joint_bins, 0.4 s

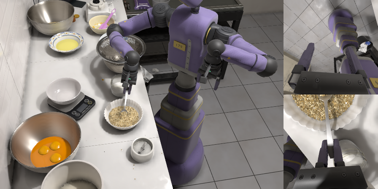R joints 70 46 -75 114 62 -89 32, 371 -129 73, 23 0 -97, 52 -85 12, 11. L joints 104 69 -73 129 110 -108 64, 261 202 228, 0 0 -100, 0 -100 0, 68. Torso joints 391. Camera 1171 482 1081, -58 -39 -71, -57 82 2

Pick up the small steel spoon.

178 69 78 104 129 68 146 22 128 128 128 128 128 128 128 255 128
